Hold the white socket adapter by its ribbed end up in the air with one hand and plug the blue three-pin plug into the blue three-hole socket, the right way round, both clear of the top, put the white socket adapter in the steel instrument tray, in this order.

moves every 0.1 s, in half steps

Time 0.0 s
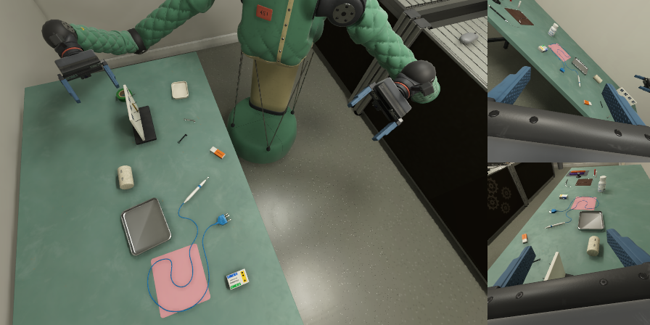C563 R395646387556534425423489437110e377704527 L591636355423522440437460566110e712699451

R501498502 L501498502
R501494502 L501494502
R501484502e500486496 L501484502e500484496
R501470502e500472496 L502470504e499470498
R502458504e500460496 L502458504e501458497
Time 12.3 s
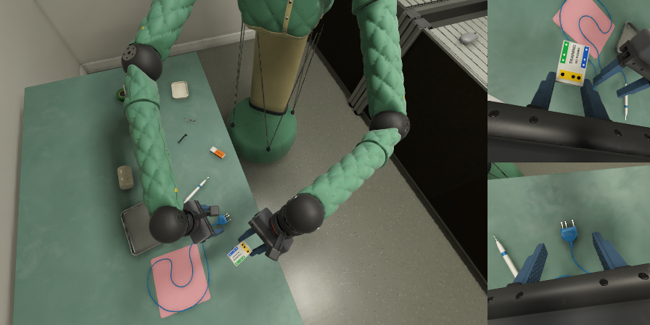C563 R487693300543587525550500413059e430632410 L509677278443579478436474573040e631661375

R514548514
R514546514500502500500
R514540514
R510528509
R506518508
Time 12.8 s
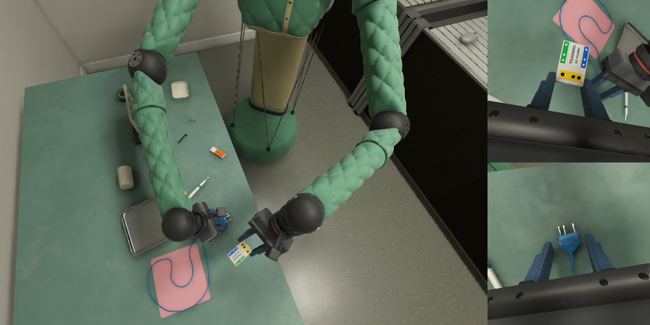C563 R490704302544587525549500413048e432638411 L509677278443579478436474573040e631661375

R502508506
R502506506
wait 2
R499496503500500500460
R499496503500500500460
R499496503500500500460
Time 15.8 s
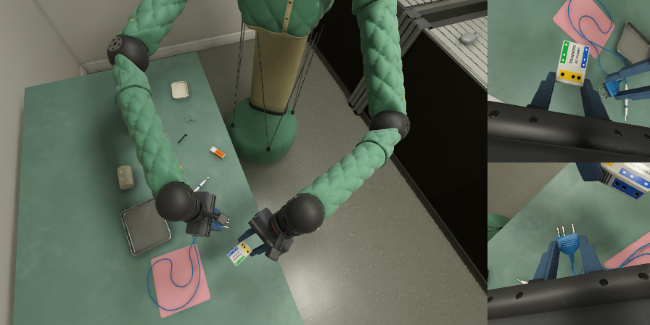C563 R490682296539592500488505401031e420629414 L509677278443579478436474573040e631661375

R495470489501538508500
R495472489501536508500
R495474489499536509500
R495474489499538509500
R495474489500538506500
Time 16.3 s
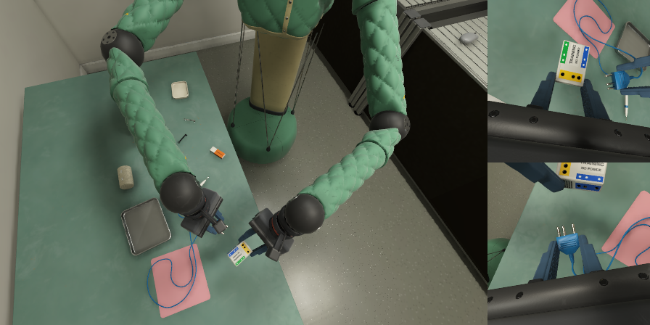C563 R489675292529595487451503413031e417624414 L510677277443579478436474573040e631661375

R496474491500536506500
R494478492501536508500
R496478491501536508500
R501484487500528506500
R508488482500520504500
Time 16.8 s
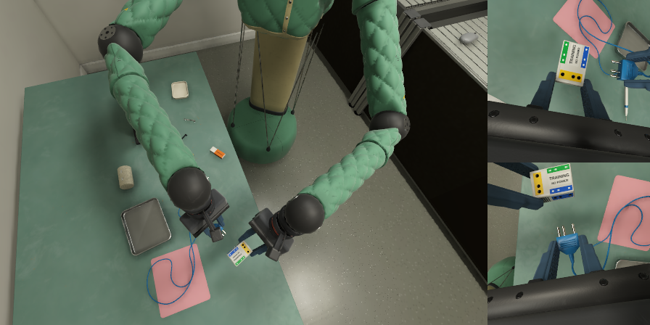C563 R488671288519596481428501430031e419619412 L510677278443579478436474573040e631661375

R519498477501512502500
R524506475
R521506478
R515502485498500501500
R506498493
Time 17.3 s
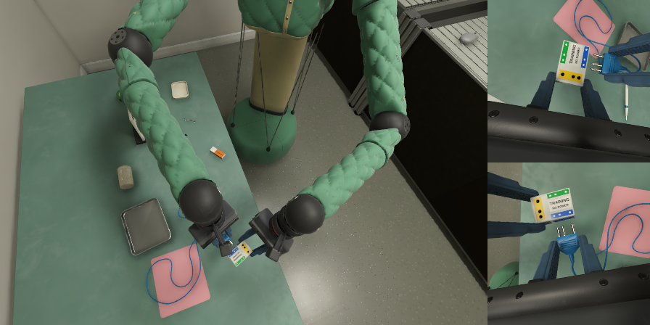C563 R494672282517597481425500434031e427619407 L510677277443579478436474573040e631661374

L498494505
Le478506500
hold
hold
R501498502
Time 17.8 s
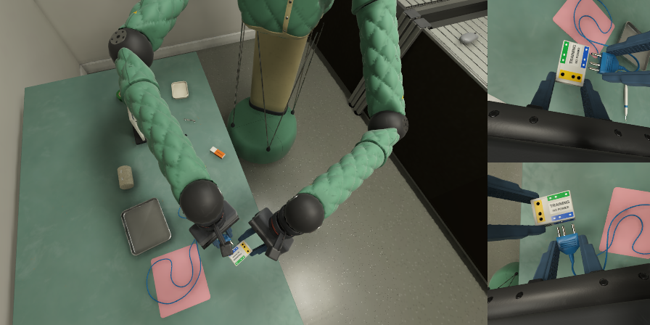C563 R494672281517597480425500434031e427618407 L509677278443579478436474573040e630662375

R503498501500502500500
R504498498 L499496503
R506498498
R504498498499500498500
R502498499
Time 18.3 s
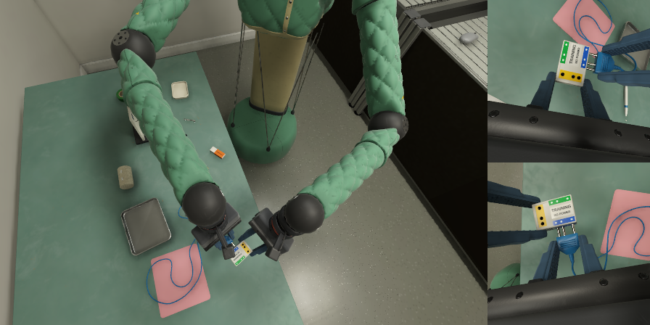C563 R495673280517597480424500435031e429619406 L509677278443579478436474573040e630662375

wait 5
R502496504
hold
hold
hold
R504498498 L497496503501500502500
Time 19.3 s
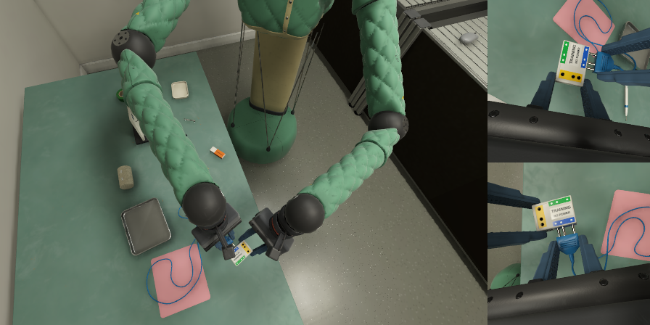C563 R495673280517597480424500435031e429619406 L510677278443579478436474573040e630662375

R508500494 L495496504501502502500
R510502494
R508500494 L494494507501504502500
R508500494 L493492509501506502500
R508502494497498497500 L491492510
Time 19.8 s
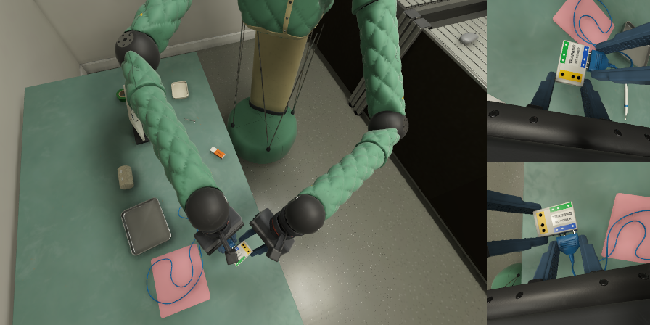C563 R497674278517597481424501435031e432618404 L510677278443579478436474573040e630662375

R510502494 L489490511502508504500
R510502494497500497500 L486490514
R512502493 L486490514500510504500
R512504493495500498500 L485490515
hold
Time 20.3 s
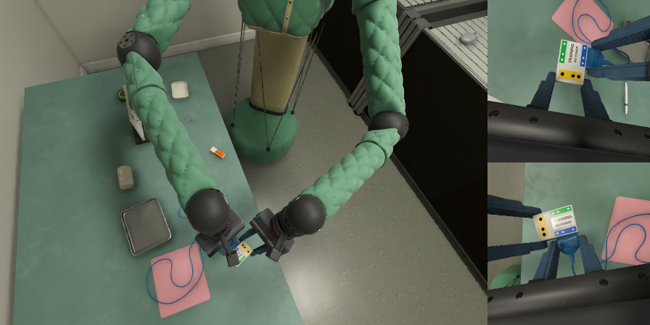C563 R498674277518596480424500435031e433619404 L510677278442579479438474574040e631662375

hold
R508500499 L489490511502504504500
R505498502499502498500 L490492508501502502500
R504496505500502500500 L493494505500500500500
R500496506501502502500 L496496502498496501500
R501496508 L499496498
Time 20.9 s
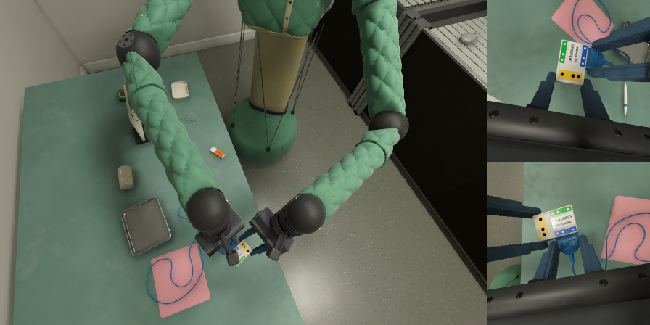C563 R497674277517597480424500435031e433618404 L510677278442579479437473573040e631662375

R501494508 L501496497499496498500
R499494507
hold
R499496507 L498498496
hold
R500496506503498501510
R500496506502498499505
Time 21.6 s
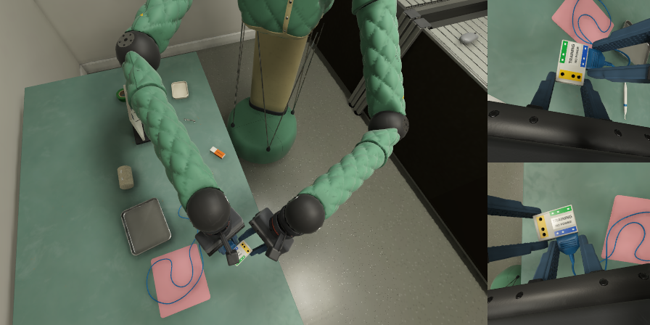C563 R497674277516597480424500435031e433618404 L510677278443579479437474573040e630662375

hold
hold
R499494507
R498488510
R493480514
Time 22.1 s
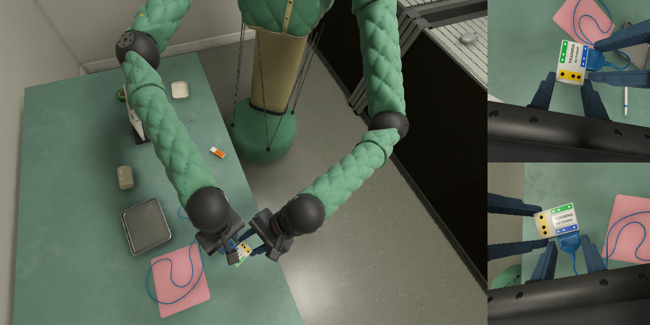C563 R497674278517597480424500435037e432618404 L510677278443579479436474572040e630662375

R487470516
R484464520
R483460518
R485454517500500500524e501494497
R488438512496500502500e500486496
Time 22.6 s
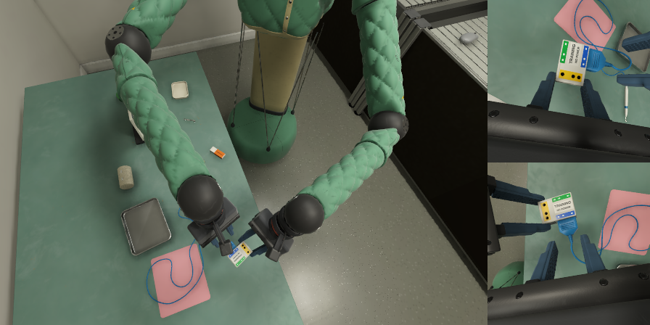C563 R494665282517597481424500435036e426615406 L510677277443579478436474572040e630662375

R492420508493500503500e500472494
R494402502491500504500e504462490
R496394502491500504500 L498496505498498501500
R498392501489500505500 L484498509499492498500
R497388499488500503500 L466500512498484496500
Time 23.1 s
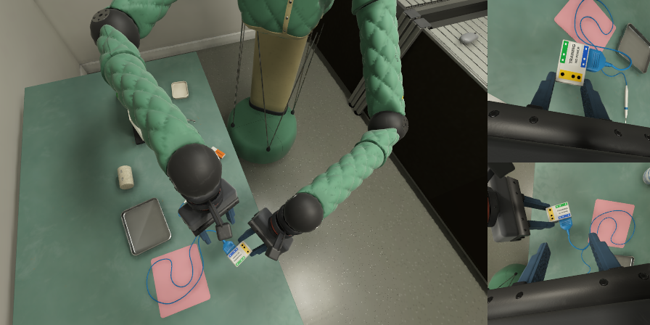C563 R493640282513595472424492435060e422604407 L509677278444579476434474570040e630662375

R497390499488500503500 L442502516498476494500
R498394501488500503500 L429504521500470494500
R498390501489500505500 L421504524500466494500
R498396501489500505500 L422504526497466493500
R500414500491500504500 L420506527497466493500
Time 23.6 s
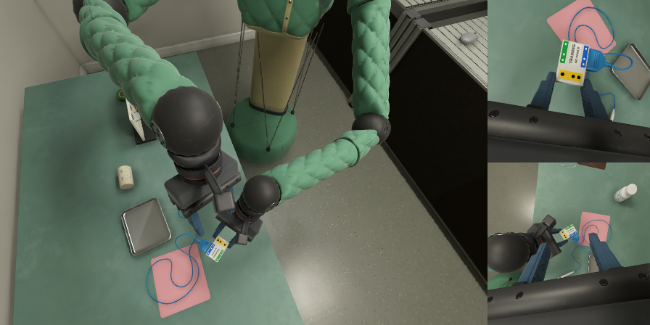C563 R492612281510592463425483437060e420589407 L491679282457582462416479550040e615665374

R498436501494500500500 L420508527499464492500
R499466503 L420510527499464492500
R499488503498500501500 L420512527497466493500e408478486
R499498503 L420512527498466494500e420446468
L422512526500464494500e421424461
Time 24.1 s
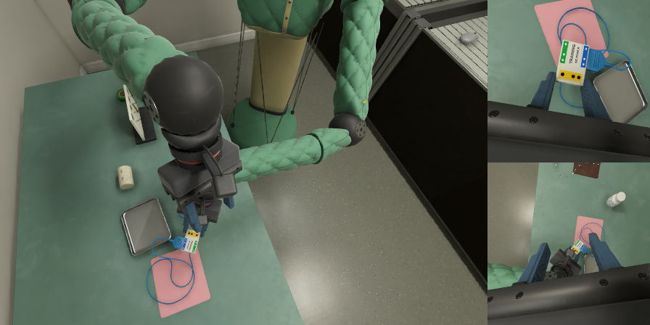C563 R492604281509591460425480437060e420585406 L469683289478584450403486520040e593660371

L427514528500466494500e410422466
L423516530499466492500e399420475
L423516530499466492500e385418483
L423518530500464494500e374420494
L425518529500464494500e364428511
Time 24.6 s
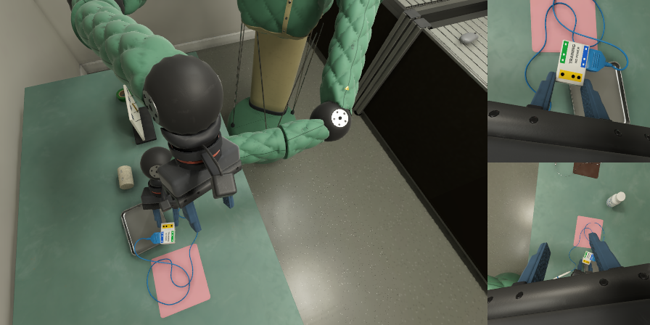C563 R492604281509591460425480437060e420585407 L448689296501584446401492487040e569639364

L425520529500466494500e354456534
L426520531500466494500e347470555
L431522531500468494500e344474567
L443514526498474494500
L462508518498482496500
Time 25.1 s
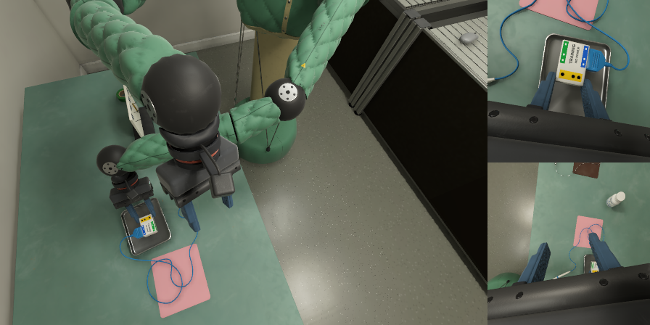C563 R492604281510591460425480437060e420585406 L429696302522583448409499458040e535629375

L481504512500490500500
R507496501
L505496502
L503494503500500500500
L502498504
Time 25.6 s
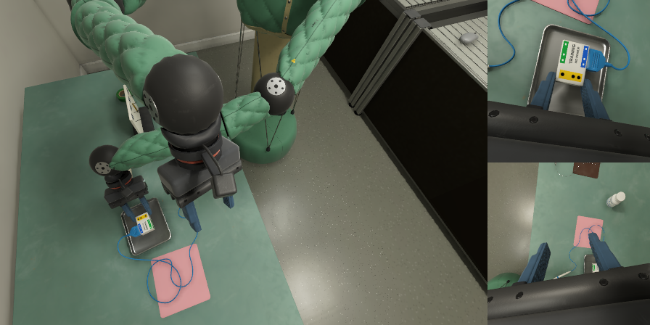C563 R492604281509591460425480437060e421585406 L426696303525583450411499454040e530629378

L502506504
R501498502 L506516504
L508522503500498500500
L508524503
L504520505
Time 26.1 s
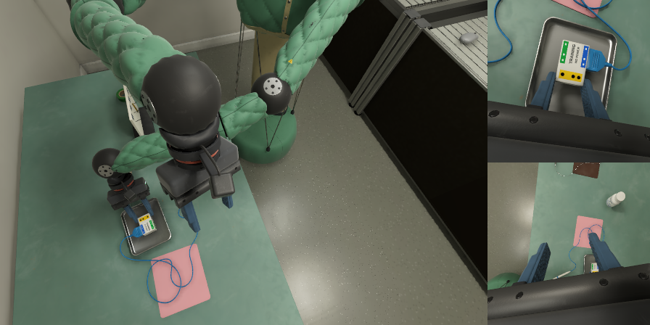C563 R492604281510591460425480437060e421585406 L427702304526583450411499453040e528631380

R503496503 L504514505501500502500
L503506503
L503502503500500500510
hold
hold
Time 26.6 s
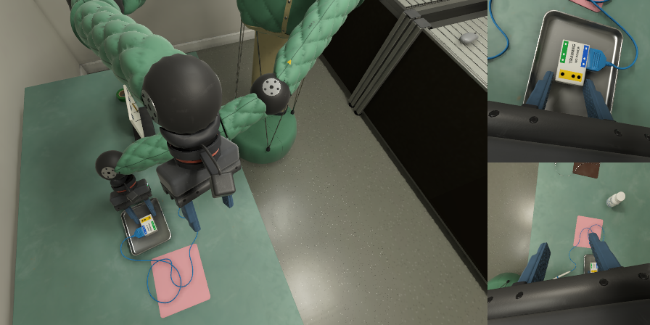C563 R492604281510591460425480437060e420585406 L427705304525583450412499453050e528632381

hold
hold
hold
L503484507
L500472511
L494452518
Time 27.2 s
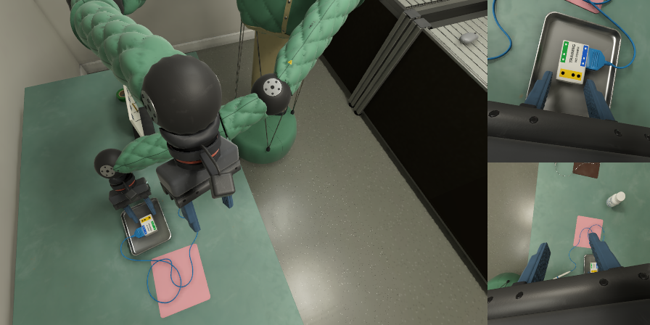C563 R492604281510591460425480437060e420585406 L426702305525583450412499453050e528631380

L491436525
L489420531
L488414533
L488424529
L491442521
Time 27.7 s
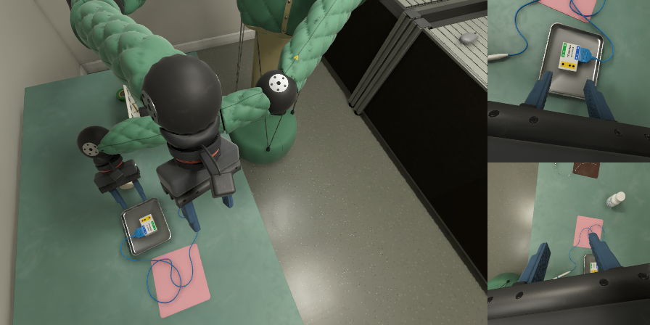C563 R492604281510591460425480437060e420585406 L423683312525583450411499453050e530624376

L498468512
L502488506
hold
hold
hold
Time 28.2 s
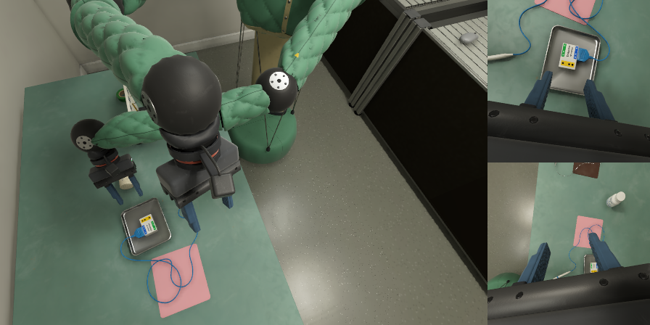C563 R492604281510591460425480437060e421585406 L422680313525583450412499453050e530622376

L503496503
hold
hold
hold
hold
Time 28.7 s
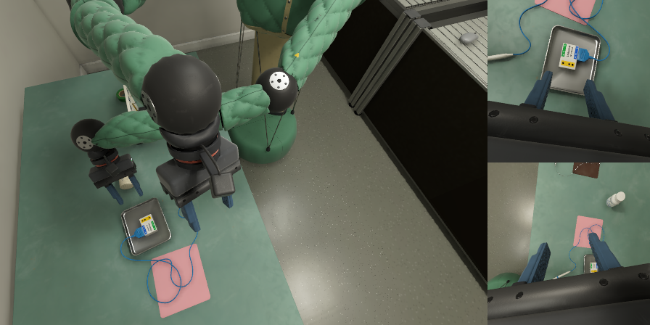C563 R492604281510591460425480437060e420585406 L422680313525583450412499453050e530622376

done
